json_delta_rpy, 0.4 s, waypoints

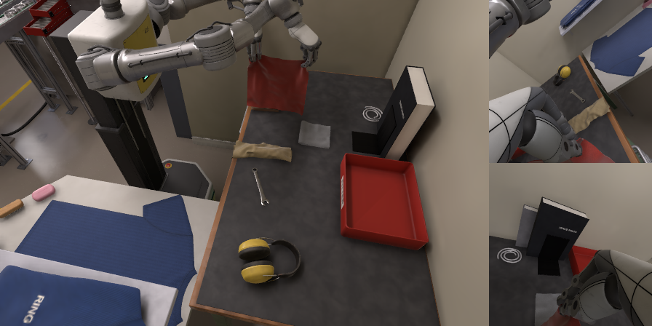R 740 92 1221, 7 10 -99, 84 -54 0, 0, tips 17 45 135, 27 51 135, 7 53 137, -11 49 130. L 525 94 1214, 10 1 -99, -17 99 0, 0, tips 17 -40 135, 18 -55 135, 7 -52 136, -11 -51 131. Base. Camera 689 -902 1820, -12 61 -78, 98 19 -1

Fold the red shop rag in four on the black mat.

{"right": {"position": {"x": -0.3, "y": -0.2, "z": -0.2}, "thumb": {"thumb_x": 3.1, "thumb_y": 26.1, "thumb_z": -10.9}, "index": {"index_x": -6.6, "index_y": -12.9, "index_z": -5.2}, "middle": {"middle_x": -1.1, "middle_y": -9.9, "middle_z": -4.7}, "ring": {"ring_x": 0.0, "ring_y": -0.3, "ring_z": -0.9}}, "left": {"position": {"x": -1.4, "y": -0.1, "z": 0.9}, "rotation": {"roll": 0.1, "pitch": 0.3, "yaw": 0.1}, "thumb": {"thumb_x": 2.9, "thumb_y": -27.6, "thumb_z": -11.8}, "index": {"index_x": 2.5, "index_y": 15.5, "index_z": -6.7}, "middle": {"middle_x": -1.3, "middle_y": 8.5, "middle_z": -4.6}, "ring": {"ring_x": 0.0, "ring_y": 0.1, "ring_z": 0.0}}, "base": {"forward": -0.1, "left": 0.0, "turn_left": 0.0}}
